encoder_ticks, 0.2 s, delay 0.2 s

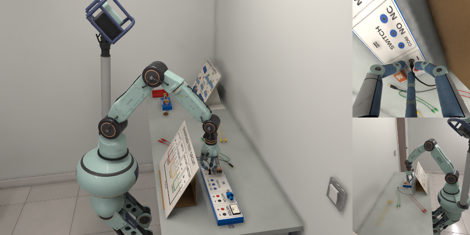R joints 23 28 102 6 44 -147, 444 -186 79, -1 2 -100, -51 86 3, 22, tips 0 -22 146, 15 9 147, -15 8 147. Torso joints 279. Base. Camera 150 -1453 1054, 9 88 -47, 99 -13 -4
2306,2368,3210,2112,2549,373,22,0,-22,146,15,9,147,-15,8,147,279,0,0,2048

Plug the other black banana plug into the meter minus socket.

2275,2328,3160,2101,2635,466,28,0,-32,148,15,9,147,-14,8,147,279,0,0,2048
